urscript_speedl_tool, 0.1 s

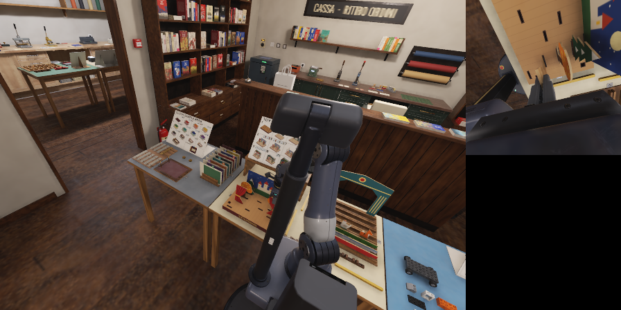R 303 817 727, -1 100 0, 52 0 85, 3. Base. Camera 972, 5 58 81, 100 -9 0

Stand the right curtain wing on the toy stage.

speedl(in_tool([-0.005, 0.005, -0.002, 0.00, 0.00, 0.00]), a=5)
rq_move(255)
set_base([0.000, 0.000, 0.00])
